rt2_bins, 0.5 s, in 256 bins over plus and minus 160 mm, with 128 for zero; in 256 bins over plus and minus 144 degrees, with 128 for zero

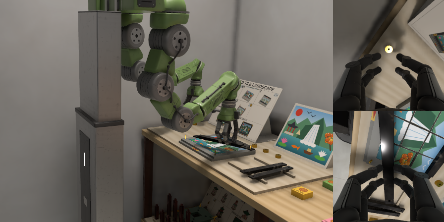R 412 -128 92, 0 -1 -100, 93 36 0, 21, tips 18 -19 146, 18 18 146, -18 18 146, -18 -18 146. L 565 388 95, 0 0 -100, 61 -79 0, 33, tips 18 25 147, 18 -24 147, -18 -25 147, -18 25 147. Base. Camera -560 -1414 581, 45 86 -22, 89 -46 3

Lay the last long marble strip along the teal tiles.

0 103 192 120 128 128 112 243 128 128 128 128 128 128 128 128 128 128 128 128 128 128 128 128 128 128 189 128 128 128 128 128 128 128 128 128 128 128 128 128 128 128
